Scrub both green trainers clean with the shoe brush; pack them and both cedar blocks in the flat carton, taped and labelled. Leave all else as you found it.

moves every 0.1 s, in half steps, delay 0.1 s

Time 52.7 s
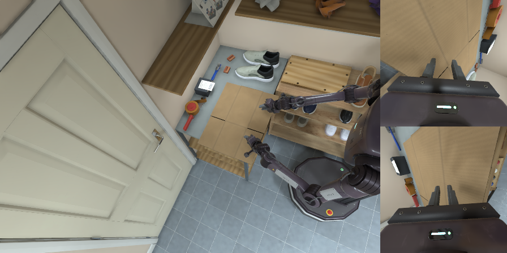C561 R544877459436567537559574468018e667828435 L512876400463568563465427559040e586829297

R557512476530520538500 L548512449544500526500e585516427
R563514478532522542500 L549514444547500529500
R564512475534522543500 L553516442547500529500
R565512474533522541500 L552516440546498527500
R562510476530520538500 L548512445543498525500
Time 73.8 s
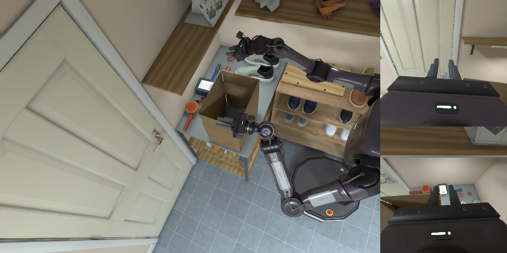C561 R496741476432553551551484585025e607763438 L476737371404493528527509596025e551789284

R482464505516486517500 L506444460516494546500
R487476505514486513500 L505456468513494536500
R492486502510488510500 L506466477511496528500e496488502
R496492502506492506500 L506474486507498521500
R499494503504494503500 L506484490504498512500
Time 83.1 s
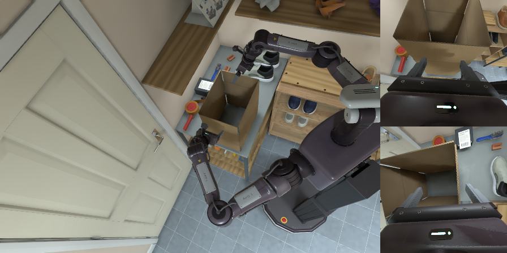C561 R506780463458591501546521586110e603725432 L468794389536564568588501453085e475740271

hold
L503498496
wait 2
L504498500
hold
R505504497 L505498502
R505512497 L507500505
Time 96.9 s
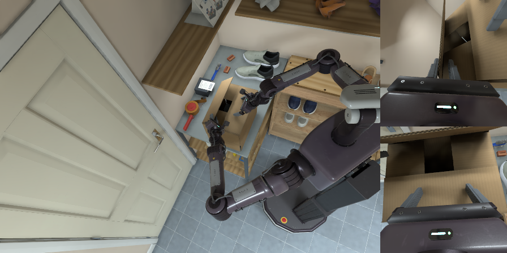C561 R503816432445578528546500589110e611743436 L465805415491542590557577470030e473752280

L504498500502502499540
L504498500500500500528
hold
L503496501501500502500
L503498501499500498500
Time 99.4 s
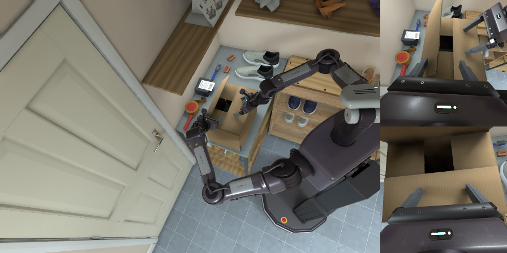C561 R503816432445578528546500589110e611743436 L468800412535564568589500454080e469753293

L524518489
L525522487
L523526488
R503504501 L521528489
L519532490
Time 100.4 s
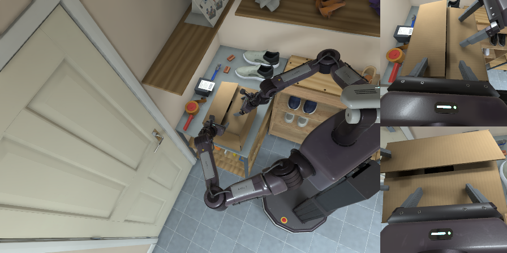C561 R503816432445578528546500589110e611743436 L476813408535564568589501454080e470754288

L505518497
L504514498
hold
hold
hold
R510496497 L501494493
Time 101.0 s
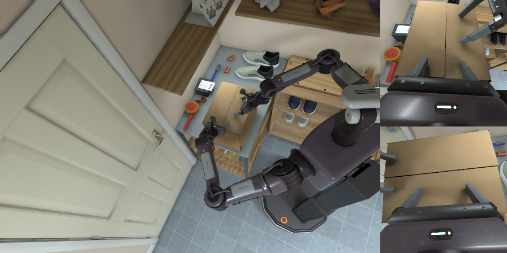C561 R503816432445578528546500589110e611743436 L476815408535564568589501454080e470755288

R515484494 L499480489
R526470488 L495458482
R534456484 L494440476
R537444480 L492428473500500500500
R537440476497500499500 L492420473502500499500
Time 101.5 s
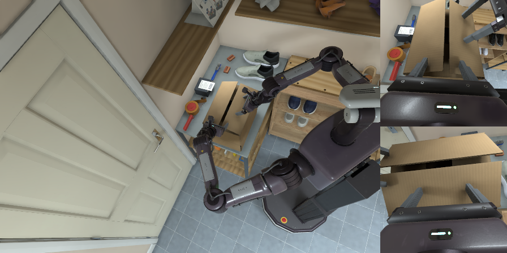C561 R507810430445579528546500589110e614740438 L475807405535564568589500454080e471751285

R532446462491498500500e516474505 L500408479507504492500
R522456447482494501500e511480503 L513396491513510482500
R509476427470488500500 L533388507521516468500
R495490410461482503500 L550382521529520457500
R483496396453478505500 L557374526533522452500
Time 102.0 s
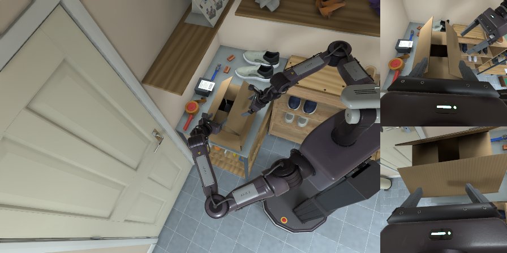C561 R513797417444581514541513590110e619735439 L477780402549551571585492448080e472745280

R480496386446476506500 L562370526537524451500
R480486379443472508500 L561366524539524450500
R484472377441468509500 L559364521538524448500
R489456383441468513500 L556364520538524448500
R498444394443468517500 L553366519538524448500
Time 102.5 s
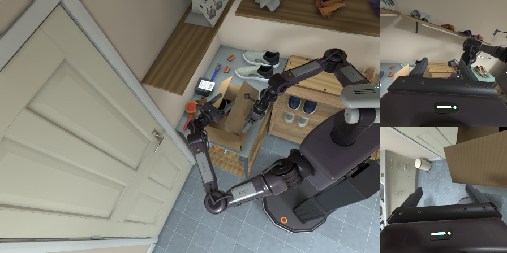C561 R508794385443571460518559579110e618748438 L492744409576497565563478425080e471753286

R504436411447468519500 L553366519538524448500
R509434425451468519500 L550368516538524448500
R513436441458472518500 L544376515534522450500
R517442455466476516500 L539390513530518454500
R517452468474480514500 L533412510524514464500
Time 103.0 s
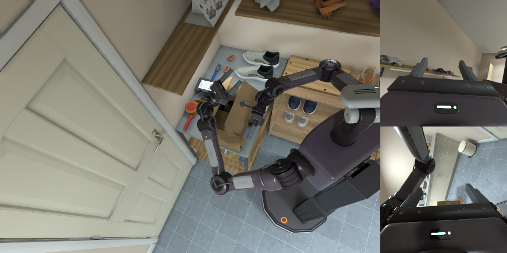C561 R508777362453532418486589543110e616761435 L505709414573442536533484407080e477777311

R514462476479486511500 L524432507519512472500
R511474483484490509500 L515452503515508481500
R508484489491494505500 L512472501508504489500
R504492495496498502500 L506488499503502494500
hold
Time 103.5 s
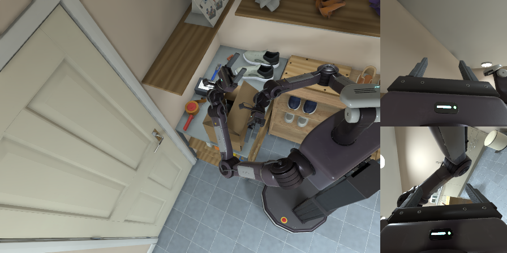C561 R511768356462512408473594523110e615766433 L510692416560422518521493402080e486783329

hold
hold
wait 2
L506498499
L507498501
R504498500
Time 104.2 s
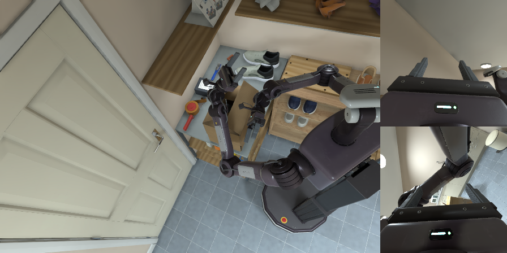C561 R511768356462511408473594523110e615766433 L510692416559421517520494402080e486784330

hold
hold
hold
B501502502
B505509509
L501500497 B510518519
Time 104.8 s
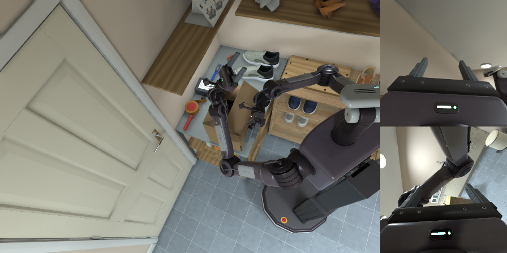C561 R511768356462511408473594523110e614766433 L510692416559421518521494402080e486784330

R491502496500500500500 B515527529
B519536538
B522543545
B524549550
B526553555
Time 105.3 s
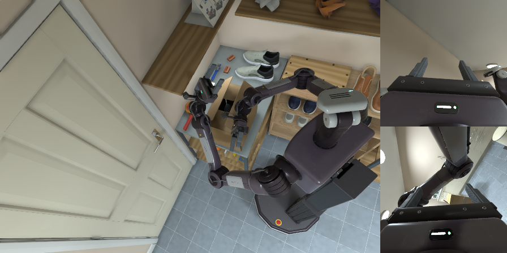C561 R488768344474511404470594519110e582766432 L481692403557421525532494406080e467784314

L510496493 B528555558
B528556559
B528556558
B527555557
B525551553
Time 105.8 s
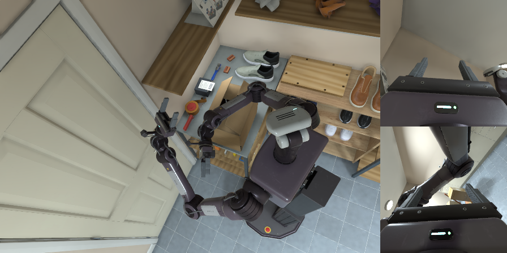C561 R452768313496511401467594512110e524766420 L431692369550421537552494415080e438784280

B523545548
B520538541
R511496508 B516531533
B512523524
B507513514
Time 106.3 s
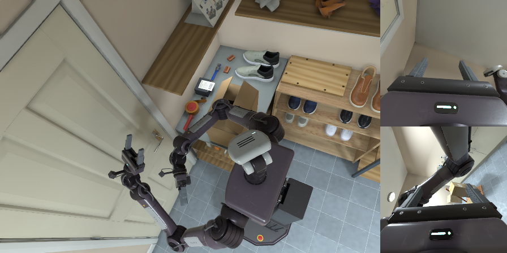C561 R429768283513511402465594506110e482766402 L398692334543421545566494426080e421784249

B503505506
B505500504
B513500510
B522501517
B529502524
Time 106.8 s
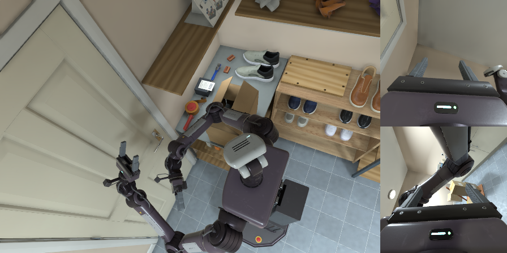C561 R426767280517511402465593504110e472766400 L395691330541422546569494428080e417784244

B535503529
B539504532
B541503533
B541503533
B539503532
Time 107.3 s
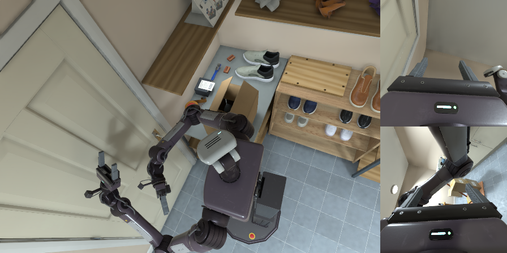C561 R407768275528511405465594501110e442766400 L370692321535421551577494436080e405784240

B535503530
B530502526
B524501520
B517501514
B508501507
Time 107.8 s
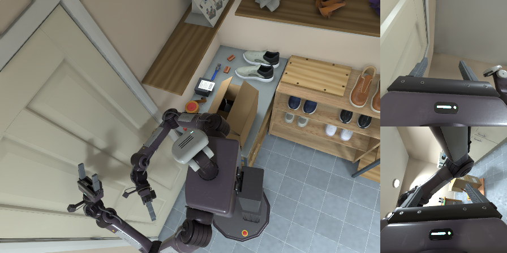C561 R393768270538511408465594497110e414766398 L351692312530421554583494445080e395784234

hold
hold
hold
hold
hold
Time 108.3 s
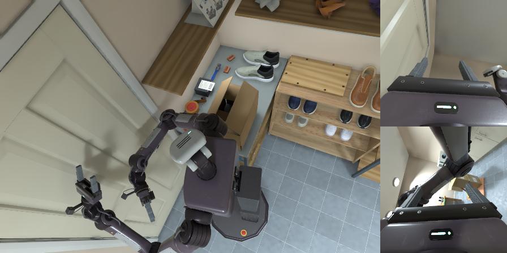C561 R393767269539511409465593496110e411766397 L351691311529422555584494446080e394784233

R499506512501504497460
R505510522503508494460
R509520543506514490460 L511496503
R511530562510520485500
R511542585514526479460
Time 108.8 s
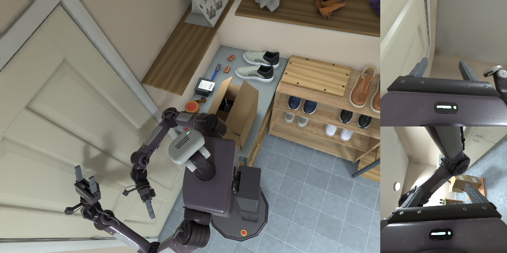C561 R392771274534512407469595501102e415769403 L349692311529421555584494446080e394784234

R510552599516532475473
R509560606519536472500
R509562609519538472500
R509560609519536472500
R511560610519536472500
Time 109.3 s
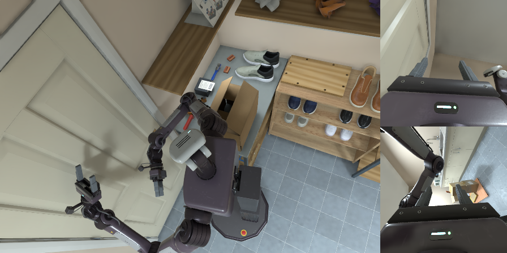C561 R394785302507523403497597523060e442771426 L350692311529422555584494446080e394784234

R510562611519538472500
R510564611519538472500
R510564611519536472500
R511564612519536472500
R511564612519538472500
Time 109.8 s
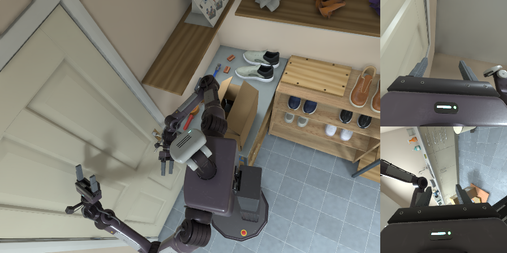C561 R397803333482542411534588534060e470758439 L350692311529422555584494446080e394784234

R513562613519538472500
R513562613519538472500
R513564613521538471500
R513564613519536472500
R514562615519536472500
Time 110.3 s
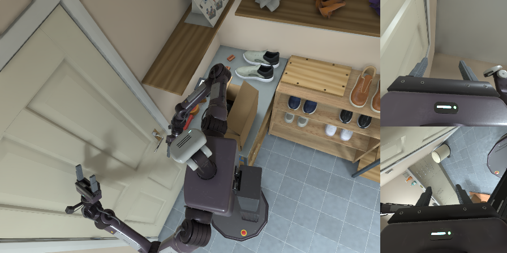C561 R400821366467564431568567529060e486741440 L350692311529422555584494446080e394784234

R516562614519538472500
R519562615521538471500
R519562615521538471500
R519562615521538471500
R520560614519536472500
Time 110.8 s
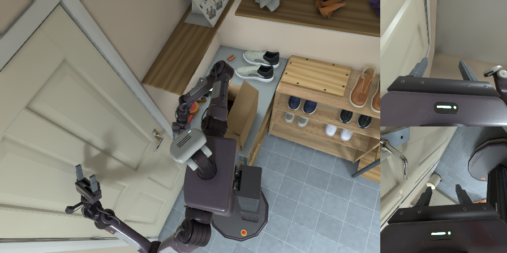C561 R404839399467584457591541509060e488737440 L350692312529422555584494446080e394784234

R520558614519536472500
R520558614521538471500
R519558612521538471500
R520556609520536473500
R522554604520534473500e458548498
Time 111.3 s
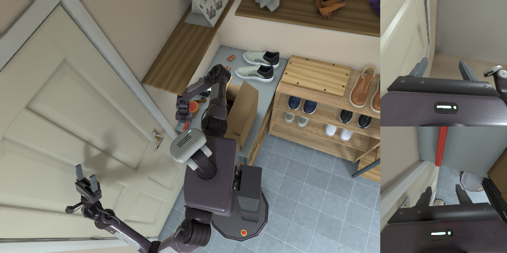C561 R409856432482597483597515479060e483746441 L350692312529422555584494446080e394784234

R519544590517530477500
R513532570513524482500
R512522543509516486500
R506512524507508492500
R504504512504504498500
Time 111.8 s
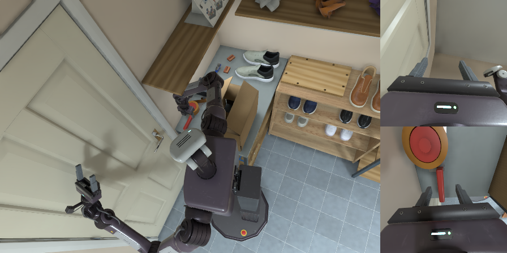C561 R413868454499600498590500456060e474756440 L350692312529422555584494446080e394784234

hold
hold
hold
hold
hold
R500498496
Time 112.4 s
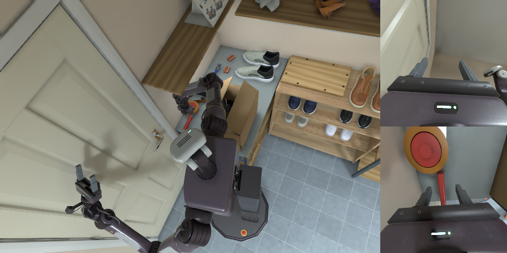C561 R414869456500600500589500455060e473757439 L350692312529422555584494446080e394784234

R499496494
hold
hold
hold
R501508497
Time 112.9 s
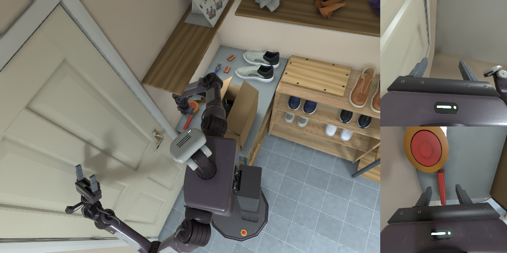C561 R413869455500600500589500455060e473757439 L350692312529422555584494446080e394784234

R499520498
R496536500
R492548502
R494550501502500499500
R496546500
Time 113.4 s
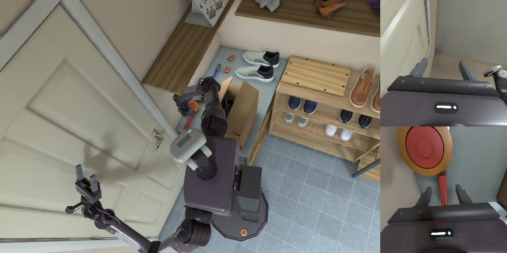C561 R412878456500600499589500455060e469762438 L350692312529422555584494446080e394784234

R497542499
R501538497
R501528497
R504520498
hold
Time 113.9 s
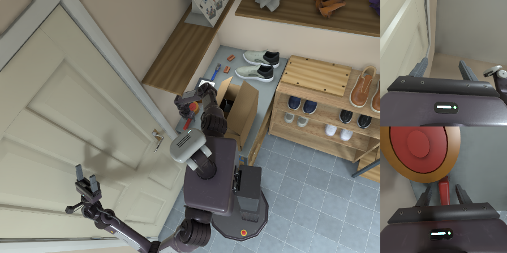C561 R411889456501600500589500455060e463770434 L350692312529422555584494446080e394784234

R501500497
R501498497
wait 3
R501496497500500500460
R501496497500500500460
R501498497500500500460
hold
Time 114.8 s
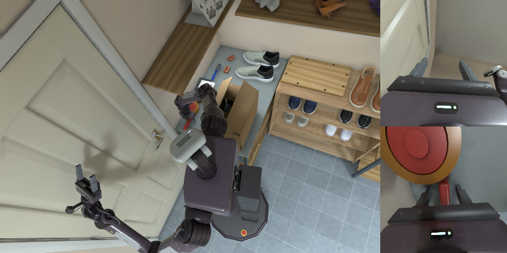C561 R411890456501600500589500455060e463771433 L350692312529422555584494446080e394784234

R503498496500500500460
R504496498500500500460
R502496499501500502473
hold
R501496497500500500500
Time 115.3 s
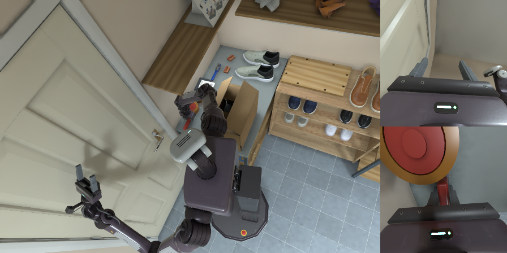C561 R411890456500600500589500455022e463771433 L350692312529422555584494446080e394784234

hold
R503492496
R503484496
R505468497
R508450498
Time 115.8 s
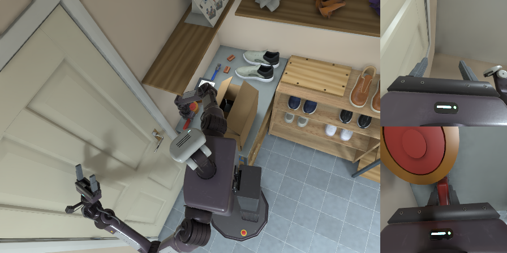C561 R411888456500600499589499455022e463770434 L350692312529422555584494446080e394784234

R512436496
R510434493
R506446494
R505464497
R504478498
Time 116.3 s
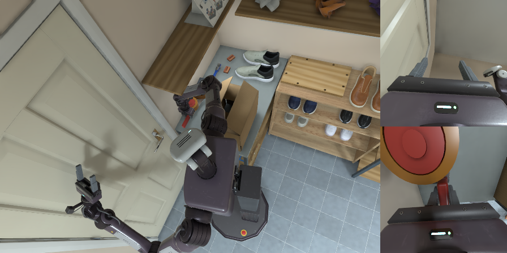C561 R413874455500600499589500454022e471761438 L350692311529422555584494446080e394784234

hold
hold
hold
R504494498
R505492502504502500500
R510488510505504502500
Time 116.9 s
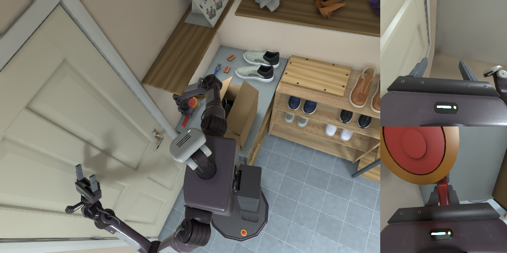C561 R413872455500600499589499455022e472759439 L350692312529422555584494446080e394784234

R521480523505508502500
R534472538506516503500
R546462557510522506500
R558452573511526508500
R565444583512530509500
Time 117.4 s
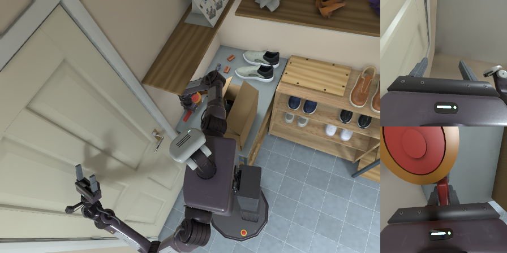C561 R420867464497600503583504444022e478753440 L350692312529422555584494446080e394784234

R569442586512530509500
R570442587514530509500
R570442587514532509500
R570442587514532509500
R571442589514532509500
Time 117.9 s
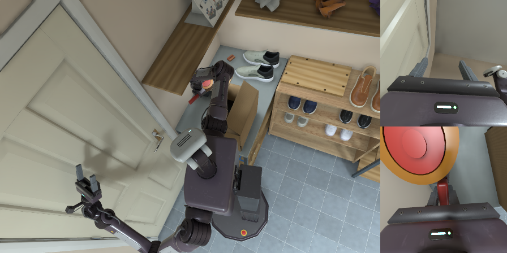C561 R438853489490598515562518424022e489736440 L350692312529422555584494446080e394784234

R571442589513532507500
R572442588513532507500e516492496
R571442585511530508500e512500498
R570444583512530509500e503500501
R565448574513528507500
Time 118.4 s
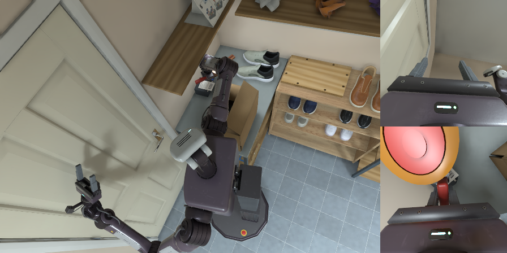C561 R457838515488595527534530411022e495729438 L350692312529422555584494446080e394784234

R553456560511522503500
R537466544508516502500
R523478526505510502500
R514486513504506500500
hold
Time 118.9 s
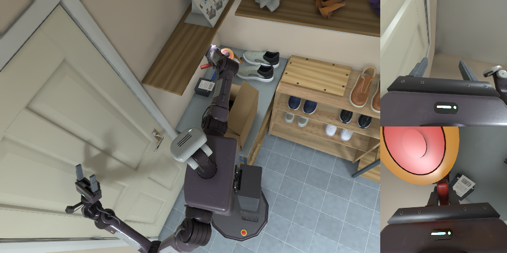C561 R470828531488592536514538408022e495729438 L350692312529422555584494446080e394784234

hold
R504494495501500497500
hold
hold
hold
hold
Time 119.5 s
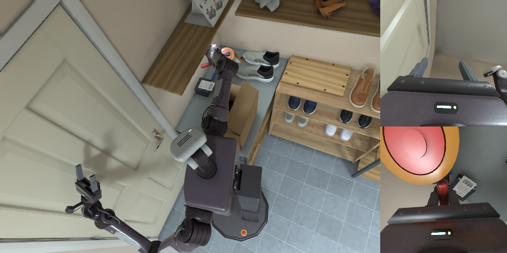C561 R470828531489592537513538408022e495730438 L350692312529422555584494446080e394784234

R504494495
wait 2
R504494495
hold
B499500499
B492501489
B480502473
B468503456
R520492494500500500500 B461504446
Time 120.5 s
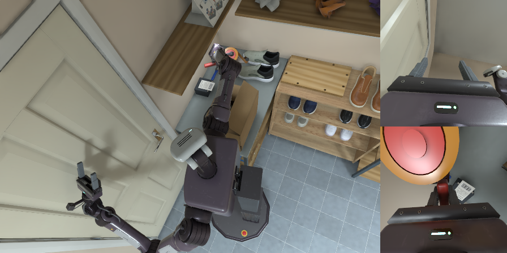C561 R481828530491593537510538408022e503729436 L351693316531421554582493443080e395784235

B459504444
R505494493502500499500 B463503450
B474502464
B488502483
B496499492
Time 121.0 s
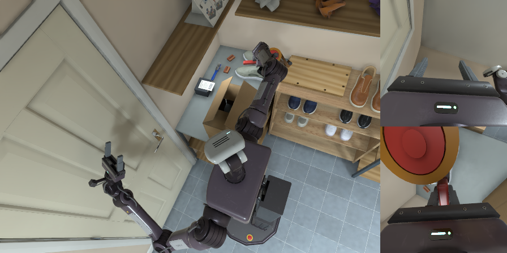C561 R547828518496592538491538408022e546729422 L380690331542422546570495428080e402784246

B494495486
B486489471
B477484456
B469480445
B464478437
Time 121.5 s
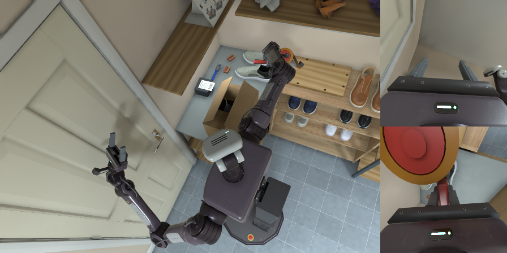C561 R568828515501593538484537409022e564730418 L383693344544421543563493422080e405784256

B462477431
B461476429
B462477430
B464478433
B468480439
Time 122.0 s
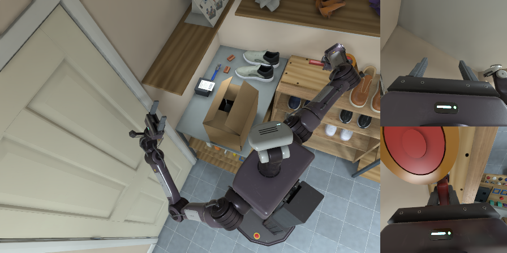C561 R650828489510593537460537416022e619729398 L428692373555422530540494409080e422784283

B472482448
B478486459
B485490472
B493495486
hold
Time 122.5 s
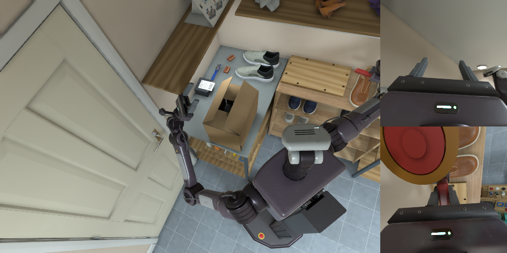C561 R701828459516593534445537425022e652729376 L462691386559422519523494403080e437784299

hold
hold
R506498494
hold
hold
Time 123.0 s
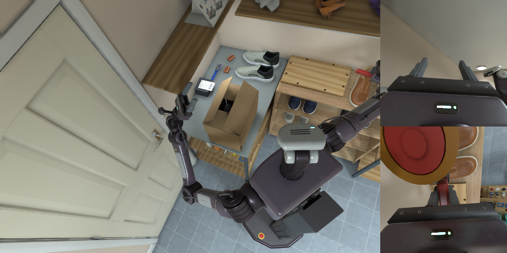C561 R699828460517593534445537425022e652730376 L459692387559421519522493403080e437784300

hold
hold
hold
R494494497 L495500496500500500530
R489494497500500500500 L503502496499500503500
